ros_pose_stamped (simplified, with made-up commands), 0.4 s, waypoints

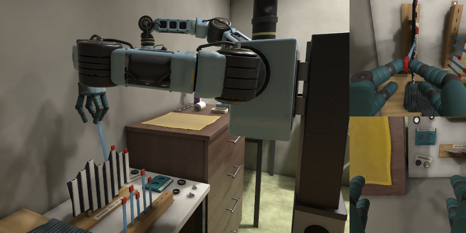R 564 -217 394, 0 0 -100, 0 100 0, 112, tips 19 -66 131, 19 66 131, -19 66 131, -19 -66 131. L 565 127 276, 0 0 -100, -100 1 0, 3, tips 19 8 129, 19 -12 131, -19 -22 131, -19 23 131. Base. Camera -53 731 449, 45 -87 -21, -89 -46 -2
right_pose: {position: {x: 0.5644, y: -0.2168, z: 0.3936}, orientation: {x: 0.000, y: -1.000, z: 0.001, w: 0.001}}
right_gripper: {position: 0.1117}
right_thumb: {thumb_x: 0.0186, thumb_y: -0.0659, thumb_z: 0.1312}
right_index: {index_x: 0.0186, index_y: 0.0657, index_z: 0.1312}
right_middle: {middle_x: -0.0186, middle_y: 0.0657, middle_z: 0.1312}
right_ring: {ring_x: -0.0186, ring_y: -0.0657, ring_z: 0.1312}
left_pose: {position: {x: 0.5651, y: 0.1272, z: 0.2761}, orientation: {x: -0.705, y: 0.709, z: 0.000, w: 0.001}}
left_gripper: {position: 0.0030}
left_thumb: {thumb_x: 0.0186, thumb_y: 0.0077, thumb_z: 0.1291}
left_index: {index_x: 0.0186, index_y: -0.0115, index_z: 0.1308}
left_middle: {middle_x: -0.0186, middle_y: -0.0224, middle_z: 0.1311}
left_ring: {ring_x: -0.0186, ring_y: 0.0229, ring_z: 0.1313}
base: {forward: 0.0000, left: 0.0000, turn_left: 0.000}

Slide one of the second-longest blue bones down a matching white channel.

right_pose: {position: {x: 0.5643, y: -0.2169, z: 0.3935}, orientation: {x: 0.000, y: -1.000, z: 0.000, w: 0.001}}
left_pose: {position: {x: 0.5495, y: 0.1282, z: 0.2424}, orientation: {x: -0.705, y: 0.709, z: 0.000, w: 0.001}}
left_gripper: {position: 0.0006}
left_thumb: {thumb_x: 0.0186, thumb_y: 0.0059, thumb_z: 0.1283}
left_index: {index_x: 0.0186, index_y: -0.0090, index_z: 0.1299}
left_middle: {middle_x: -0.0186, middle_y: -0.0221, middle_z: 0.1311}
left_ring: {ring_x: -0.0186, ring_y: 0.0233, ring_z: 0.1313}
base: {forward: -0.0001, left: -0.0001, turn_left: 0.000}
